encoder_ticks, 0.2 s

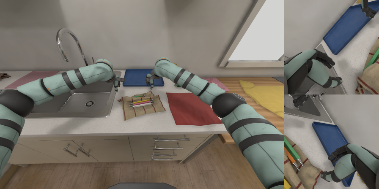R joints 81 33 -53 71 79 -81 53, 653 -51 977, 0 -1 -100, 93 38 0, 36, tips 12 15 104, 18 63 106, 3 64 105. L joints 83 53 -64 92 82 -87 86, 618 154 988, 0 0 -100, -100 -1 0, 36, tips 12 -15 104, 18 -63 105, 4 -64 105. Torso joints 234. Base. Head 0 35. Camera 155 0 1363, 73 0 -68, 0 -100 0
2972,2420,1441,2861,2950,1127,2655,36,12,15,104,18,63,106,3,64,105,2992,2646,1315,3094,2980,1058,3026,36,12,-15,104,18,-63,105,4,-64,105,234,0,0,2048,2048,2446

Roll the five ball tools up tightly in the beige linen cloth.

2978,2401,1425,2875,2925,1104,2737,29,12,19,104,18,60,106,3,62,105,2979,2668,1323,3113,2975,1075,3022,32,13,-19,104,18,-61,105,4,-63,105,234,0,0,2048,2048,2446
